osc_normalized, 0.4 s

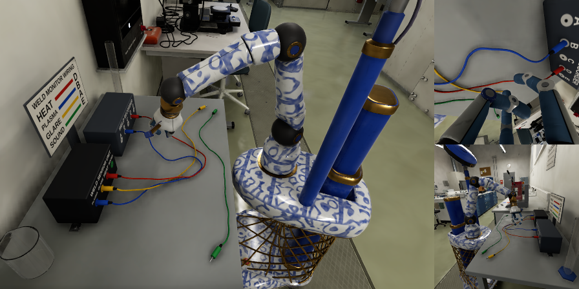R 482 149 86, 31 -31 -90, 64 -64 44, 33, tips 0 28 102, 20 12 147, -20 11 147. Base. Camera 131 776 650, 19 -74 -65, -95 -30 7

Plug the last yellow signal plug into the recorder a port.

[-0.020, -0.452, -0.008, 0.012, 0.012, -0.454, 0.53, 0.000, 0.000, 0.000, 0.000, 0.000, 0.000, 0.000, 0.000, 0.000, 0.000, 0.000, 0.000]
